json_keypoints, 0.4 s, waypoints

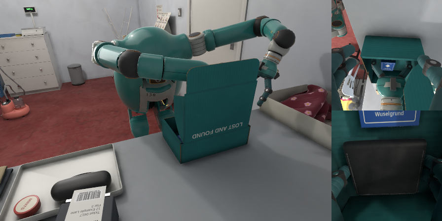R 510 110 802, 0 0 -100, -100 1 0, 108, tips 0 -65 145, 12 61 147, -12 60 147. L 488 263 915, 0 -49 -87, 100 1 0, 96, tips 0 58 146, 12 -56 147, -12 -56 147. Base. Camera 1058 -284 1238, -84 29 -46, 34 94 -4
{"right": {"points": [510.4, 109.2, 921.7, 574.2, 108.7, 801.6, 446.3, 110.4, 801.7], "thumb": [0.0, -64.6, 145.2], "index": [11.5, 60.6, 146.9], "middle": [-11.5, 60.3, 146.8]}, "left": {"points": [487.8, 322.5, 1019.3, 545.9, 263.8, 914.6, 429.7, 263.1, 915.0], "thumb": [0.0, 57.5, 145.7], "index": [11.5, -55.6, 147.2], "middle": [-11.5, -56.0, 146.7]}, "base": [0.0, 0.0, 0.000]}

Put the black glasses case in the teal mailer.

{"right": {"points": [510.1, 109.1, 965.1, 578.9, 108.4, 844.9, 440.7, 110.3, 845.3], "thumb": [0.0, -68.6, 145.2], "index": [11.5, 66.6, 146.9], "middle": [-11.5, 66.2, 146.8]}, "left": {"points": [487.9, 322.7, 1019.5, 545.8, 264.0, 914.8, 430.0, 263.3, 915.2], "thumb": [0.0, 57.4, 145.7], "index": [11.5, -55.9, 147.1], "middle": [-11.5, -55.8, 146.8]}, "base": [-0.1, -0.1, 0.000]}
